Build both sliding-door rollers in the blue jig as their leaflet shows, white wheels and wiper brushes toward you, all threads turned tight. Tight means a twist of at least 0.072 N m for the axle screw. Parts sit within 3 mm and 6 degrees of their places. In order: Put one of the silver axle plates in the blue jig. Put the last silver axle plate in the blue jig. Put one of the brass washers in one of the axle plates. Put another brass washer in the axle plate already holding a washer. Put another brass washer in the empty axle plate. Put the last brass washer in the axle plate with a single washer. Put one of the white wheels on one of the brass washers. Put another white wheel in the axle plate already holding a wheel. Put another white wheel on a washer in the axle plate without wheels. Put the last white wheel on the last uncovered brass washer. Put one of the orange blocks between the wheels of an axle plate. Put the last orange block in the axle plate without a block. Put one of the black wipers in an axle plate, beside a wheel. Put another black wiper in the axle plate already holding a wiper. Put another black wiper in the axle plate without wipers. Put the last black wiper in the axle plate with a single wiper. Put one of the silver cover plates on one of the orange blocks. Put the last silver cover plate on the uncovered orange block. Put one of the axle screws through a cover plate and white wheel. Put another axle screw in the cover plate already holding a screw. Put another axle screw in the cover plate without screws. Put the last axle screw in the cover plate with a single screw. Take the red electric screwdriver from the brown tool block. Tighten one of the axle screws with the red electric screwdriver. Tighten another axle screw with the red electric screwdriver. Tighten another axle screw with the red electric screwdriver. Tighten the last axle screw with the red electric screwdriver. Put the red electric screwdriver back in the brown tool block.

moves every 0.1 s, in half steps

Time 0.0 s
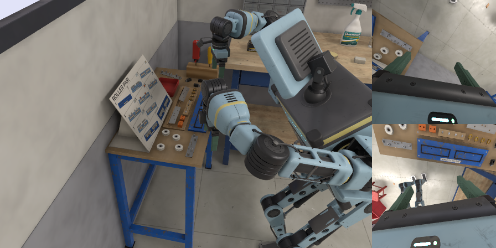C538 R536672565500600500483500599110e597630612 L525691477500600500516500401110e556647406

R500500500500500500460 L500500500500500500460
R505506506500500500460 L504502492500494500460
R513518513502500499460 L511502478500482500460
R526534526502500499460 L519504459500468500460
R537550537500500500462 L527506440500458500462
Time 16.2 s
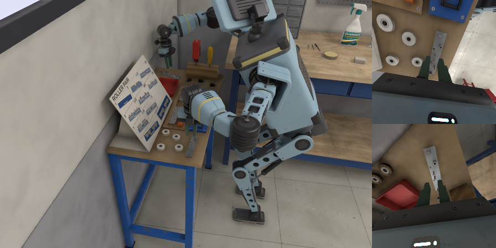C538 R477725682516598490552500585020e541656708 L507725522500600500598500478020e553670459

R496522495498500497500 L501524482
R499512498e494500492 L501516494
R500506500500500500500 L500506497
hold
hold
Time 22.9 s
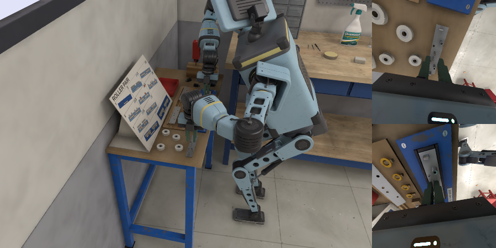C538 R529733616496598480598500480005e538637692 L507729519500600500598500478020e555671458

R500504500
hold
hold
R500502500500500500511
hold
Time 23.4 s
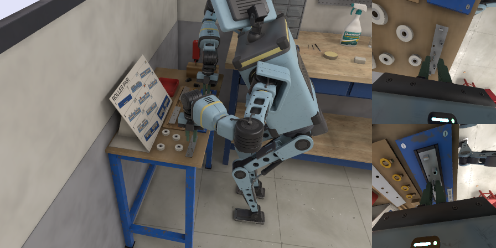C538 R529734616496598480598500480015e538638691 L507729519500600500598500478020e555671458

hold
hold
R500496500 L500506503
R500490500 L500518503
R500484500 L500526503
R500478500 L500528500
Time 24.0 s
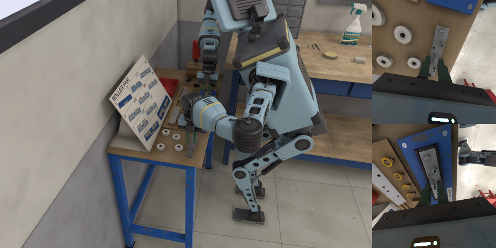C538 R529732616496598480598500480016e539637692 L507732519500600500598500478020e555671458

R498478501500494500500 L500524500
R497480502501484502500e508490507 L500516500
R494484505501472504509e507496509 L500508500
R490486510502458506500e507504515
R484486518502450506500e507510522 L500500500500500500480
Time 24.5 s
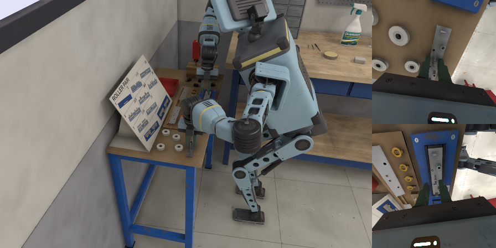C538 R528727618497598480600503501025e541636695 L507736519500600500598500478020e554672458

R478486523503448507500
R471488528505448506500
R466490535507448505500
R463490537507448505500
R463490537506446508500
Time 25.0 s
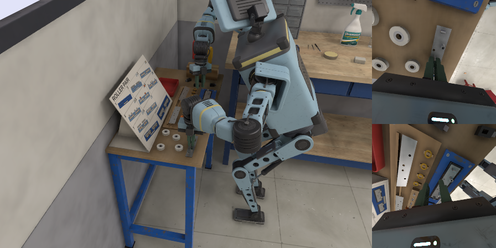C538 R520724625502599484588506547025e543640702 L507736519500600500598500478004e554672458

R465490536506446508500e504508512 L500492500
R469492532508448507500 L500476500
R473496530509448505500 L502462506
R476498524509448505500 L504458515
R481500521511448507500 L507464531
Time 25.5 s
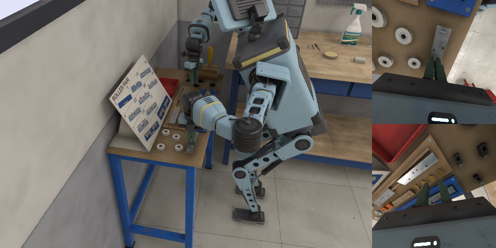C538 R512722633503600491559506581025e543643704 L508730520500600500598500478004e554670458

R485504517512448506500e494498489 L512474550
R487506513511454504500e495496491 L516484572500498500500e442482526
R492506509508464504500 L521494593e421476542
R497506505505478503500 L522498605e405474558
R498506504503490500500 L526500610e401478572
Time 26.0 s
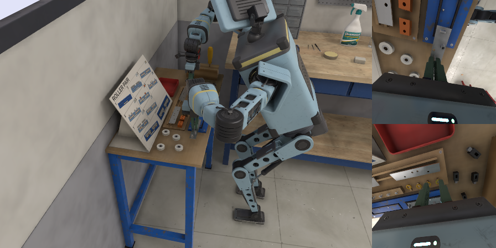C538 R509723637500600500521500598025e541643702 L512725541500600500598500479004e536666468

R498504501 L525498605e406482581
L526500602e413484587
L522506588e428488580
L517514569
L511520545
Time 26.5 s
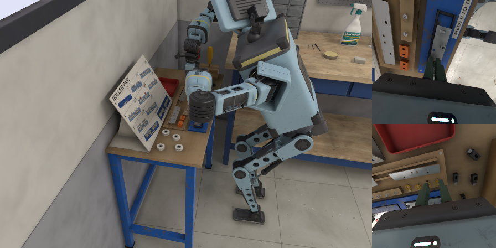C538 R509724637501600501520499598025e541643702 L518727566500600500598500479004e515662489

L506524523501498502500
L502520509
L500516503
hold
L500502500
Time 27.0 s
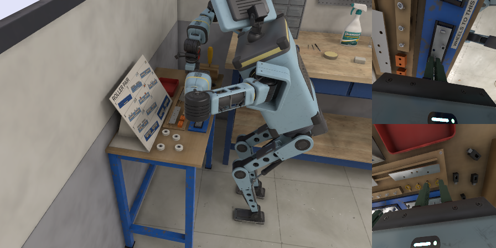C538 R509724637501600501520499598025e541643702 L519732569500600500598500480004e512665493

L500500500
hold
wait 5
L501500502499502498500
hold
L501502502
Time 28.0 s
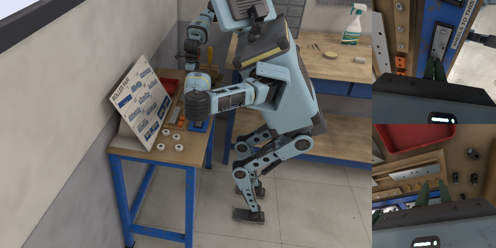C538 R509724637501600501520499598025e541643702 L519732569500600500598500479004e511665493

L500506500
L502508499
hold
hold
L500500500
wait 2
L500500500500500500511
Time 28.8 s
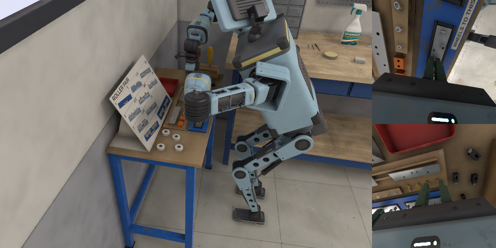C538 R509724637501600501520499598025e541643702 L519733569500600500598500479004e511666493

hold
hold
hold
L500494500
L500480500
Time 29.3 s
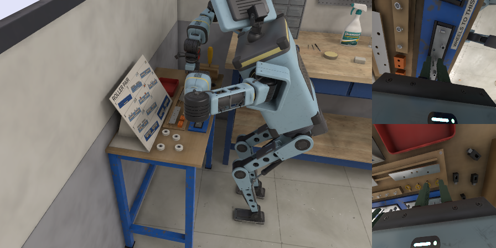C538 R509724637501600501520499598025e541643702 L519732569500600500598500479015e511666493

L500462500
L498448501
Re500500500 L498446501e506466498
L500456500
L500470500500500500535
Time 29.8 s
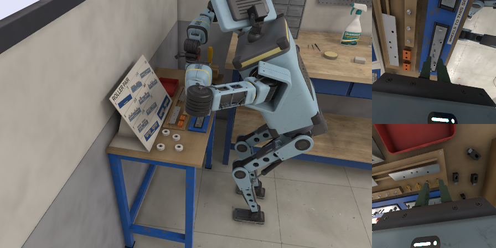C538 R509724637501600501520499598025e541643702 L519720569500600500598500479015e513659492

L500482500
L499490498
L500496500
hold
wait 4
B500501500
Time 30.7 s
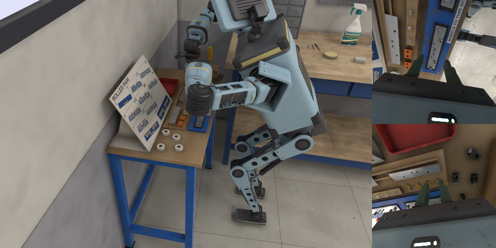C538 R509724637501600501520499598025e541643702 L519718569500600500598500479050e513658492

B498504500
B496510500
B494515500
B493520500
B491525500
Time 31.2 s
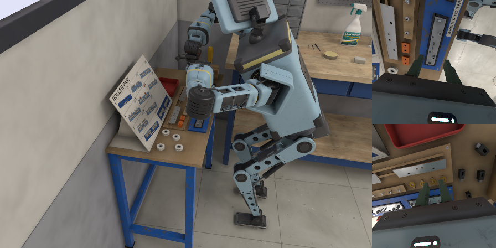C538 R510724631501600501520499598025e542643696 L520718563500600500598500479050e514658486

B490529500
B489531500
B488534500
B487536500
B486537501
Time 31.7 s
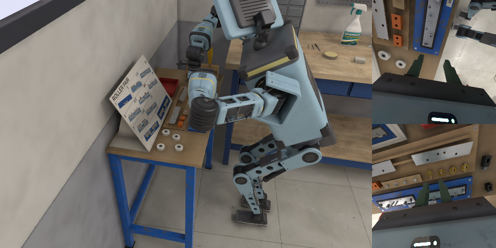C538 R512724613501600500520499598025e545643677 L523718545500600500598500479050e517658468

B486537501
B487536500
B487535500
B488533500
B489531500
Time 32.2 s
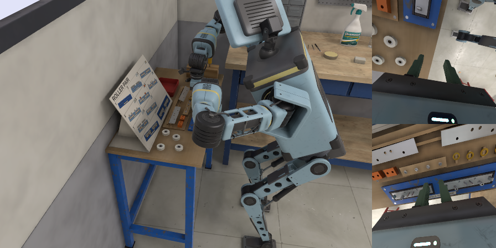C538 R515724592501600501520499598025e548643657 L526718524500600500598500479050e520658447

B490527500
B491523500
B493519500
B495514500
B497508500
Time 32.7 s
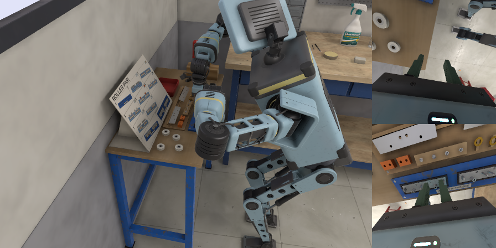C538 R517724579500600501520499598025e549643645 L528718512500600500598500479050e522658435

B499503500
L500500503
hold
hold
hold
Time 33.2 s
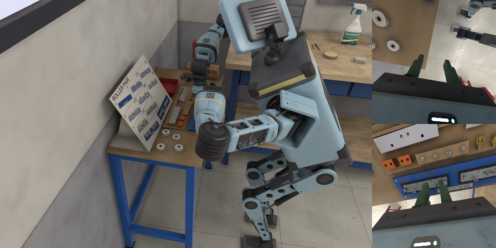C538 R517724579501600501520499598025e550643644 L528718511500600500598500479050e522658434

R500500516 L486500501500490500493
R497502535 L468502502500480500500
R496504559 L447502504500478500500
R497506577 L428502506500476500500
R495506593e547508559 L414502507500476500500
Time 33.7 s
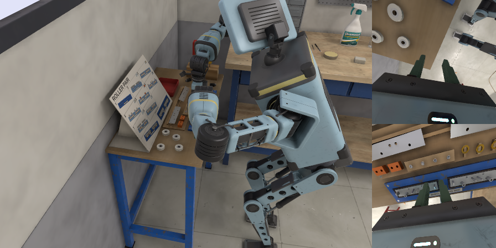C538 R516724590501600500520499598025e555645653 L517719512500600500600500495043e521659435

R494506602e553508560 L405504507500478500500e490500516
R492504606e557510559 L400504506500478500500e485500522
R495506606501500502500 L403504506500476503500e486500527
R494506605 L415506506500476503500
R494506602 L430506505501478502500
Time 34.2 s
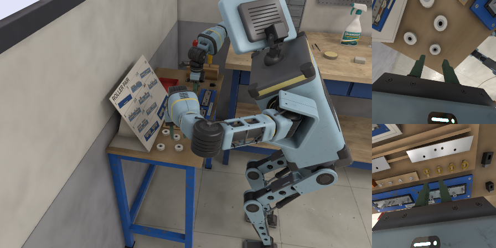C538 R515726618500600500519500598025e569649668 L492720514500600500599500517043e518660441

R494506592 L450510504500478500500
R497508577e534510524 L467512503500478500500
R498510558 L480512501500486503500
R497512538 L492510499
R499514518 L497508500
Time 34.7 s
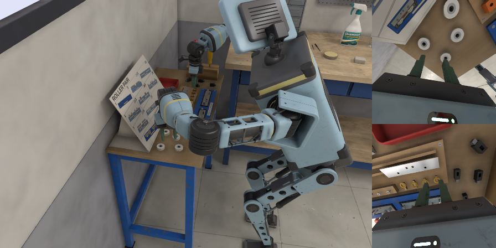C538 R514729637501600500519500598025e578653674 L483722514500600500595500531043e516661444

R499512508
hold
hold
R500500500
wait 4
R503510500
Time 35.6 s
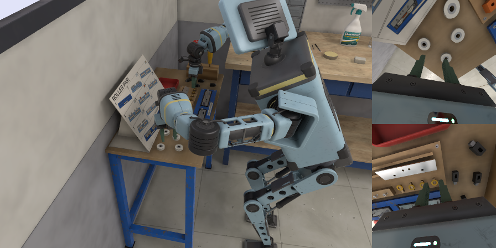C538 R513730638500600501520499598025e578653674 L483723514499600500595500531043e516661444

R503520500
R503522500
R501520502
R500516500
R498510501
